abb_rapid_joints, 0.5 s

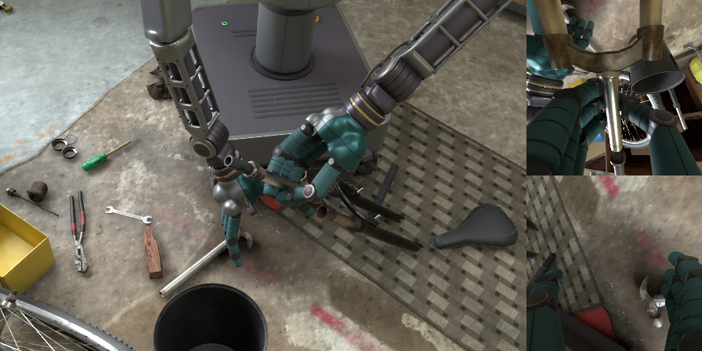R joints 44 118 2 53 78 15 -42, 501 -130 91, 26 45 -85, 18 -89 -41, 202, tips 0 -120 232, 37 117 234, 0 116 234, -37 116 235. L joints 26 96 21 87 126 4 30, 611 -146 401, 17 -65 -74, 98 15 10, 0, tips 0 10 231, 37 -6 235, 0 -12 235, -37 -1 232. Torso joints 17. Camera 1372 -421 1402, -62 18 -76, 20 98 7
T_ROB_R: MoveAbsJ [43.9,117.8,2.0,53.5,78.4,14.6,-42.2], vmax, fine, tool0;
T_ROB_R: g_MoveTo 201.7;
T_ROB_R: Set_thumb [0.0,-120.0,231.5];
T_ROB_R: Set_index [36.8,117.5,234.3];
T_ROB_R: Set_middle [0.0,116.4,234.4];
T_ROB_R: Set_ring [-36.8,115.6,235.0];
T_ROB_L: MoveAbsJ [25.7,96.3,20.6,86.7,125.9,4.0,30.4], vmax, fine, tool0;
T_ROB_L: g_MoveTo 0.0;
T_ROB_L: Set_thumb [0.0,10.5,230.7];
T_ROB_L: Set_index [36.8,-6.1,234.7];
T_ROB_L: Set_middle [0.0,-12.1,235.1];
T_ROB_L: Set_ring [-36.8,-0.6,231.7];
Set_torso [16.7];

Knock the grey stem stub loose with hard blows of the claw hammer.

T_ROB_R: MoveAbsJ [44.6,117.9,1.4,53.4,78.2,15.2,-41.8], vmax, fine, tool0;
T_ROB_R: Set_index [36.9,117.2,234.4];
T_ROB_R: Set_middle [0.0,116.6,234.5];
T_ROB_R: Set_ring [-36.9,120.1,233.1];
T_ROB_L: MoveAbsJ [25.2,95.6,20.1,87.2,126.3,4.2,30.6], vmax, fine, tool0;
T_ROB_L: g_MoveTo 0.2;
T_ROB_L: Set_thumb [0.0,-4.7,223.2];
T_ROB_L: Set_index [36.9,2.2,231.5];
T_ROB_L: Set_middle [0.0,0.8,230.1];
T_ROB_L: Set_ring [-36.9,5.2,228.9];
